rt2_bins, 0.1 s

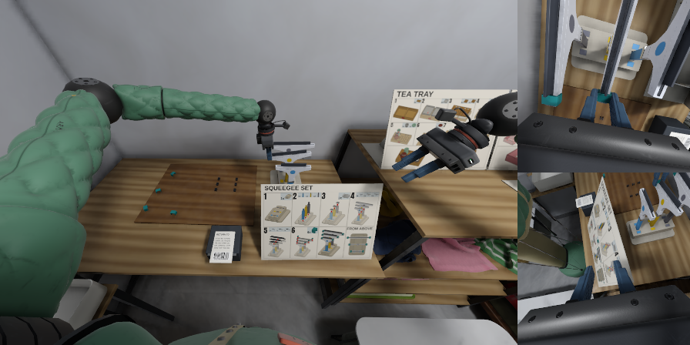R 532 -350 375, -5 62 -79, 100 9 0, 36. L 783 25 211, 1 -13 -99, -100 -9 0, 22. Base. Camera 144 5 697, 73 8 -68, 11 -99 0

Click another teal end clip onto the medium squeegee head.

0 128 128 128 128 128 128 172 128 128 128 128 128 128 254 128 128 128
